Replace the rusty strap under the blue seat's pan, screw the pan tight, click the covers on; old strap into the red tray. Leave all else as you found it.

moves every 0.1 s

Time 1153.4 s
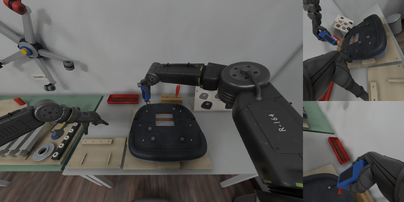C542 R489596376497600503455496589036t501514603i518560605m505564606r489567602l477557592e560539307 L433609320500600500415500447060t513510603i513412604m505463563r491466556l482467550e371561247 E500542

R501509498
R501508498
R501507498
R501507498
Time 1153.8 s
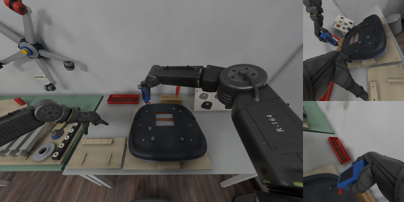C542 R489598376497600504456495589036t501514603i518560605m505564606r489567602l477557592e560540308 L433609320500600500415500447060t513510603i513412604m505463563r491466556l482467550e371561248 E500542

hold
hold
hold
hold
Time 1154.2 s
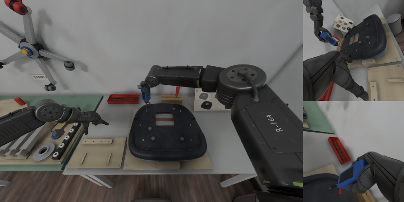C542 R489598376497600504456495589036t500514603i518560605m505564605r489567602l477557592e560540308 L433609320500600500415500447060t513510603i513412604m505463563r491466556l482467550e371561249 E500542

hold
R502506499500500500500
hold
hold
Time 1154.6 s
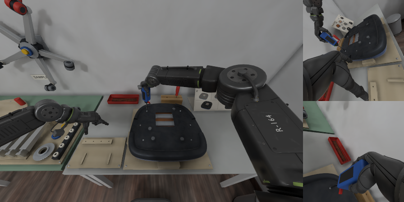C542 R489599376497600504455495589036t500514603i518560605m505564605r489567602l477557592e560540308 L433609320500600500415500447060t513510603i513412604m505463563r491466556l482467550e371561249 E500542

R502506499
hold
R502506499
hold
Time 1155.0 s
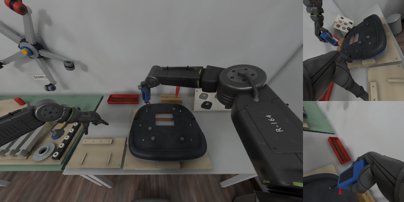C542 R489599376497600504455495589036t500514603i518560605m505564605r489567602l477557592e560541308 L433609320500600500415500447060t513510603i513412604m505463563r491466556l482467550e371561249 E500542

Rt505522496i500489497m499490497r500497500
R501506499
hold
R501506499
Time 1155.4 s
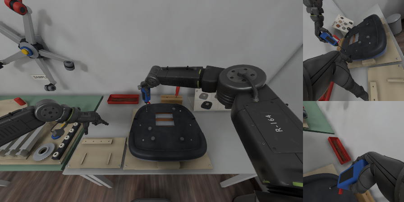C542 R489599376497600504455495589036t501514603i519559605m505564605r489568602l477557592e560541308 L433609320500600500415500447060t513510603i513412604m505463563r491466556l482467550e371561249 E500542

R502506499
hold
R502507499
hold
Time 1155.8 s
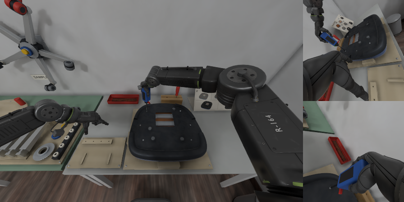C542 R489599376497600504455495589036t501514603i519559605m505564605r489568602l477557592e560541308 L433609320500600500415500447060t513510603i513412604m505463563r491466556l482467550e371561249 E500542

hold
hold
hold
hold
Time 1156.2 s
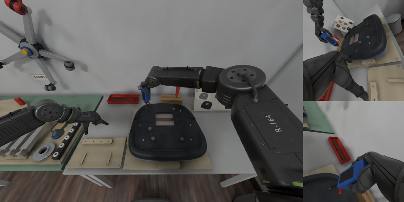C542 R489599376497600504455495589036t501514603i519559605m505564605r489568602l477557592e560541308 L433609320500600500415500447060t513510603i513412604m505463563r491466556l482467550e371561249 E500542

Rt506522496i499490497
R501507499
hold
hold
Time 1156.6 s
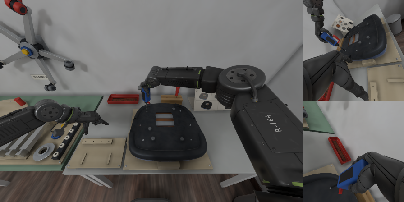C542 R489599376497600504455495589036t501514603i519560605m505564605r489567602l477557592e560541308 L433609320500600500415500447060t513510603i513412604m505463563r491466556l482467550e371561249 E500542

hold
hold
hold
hold
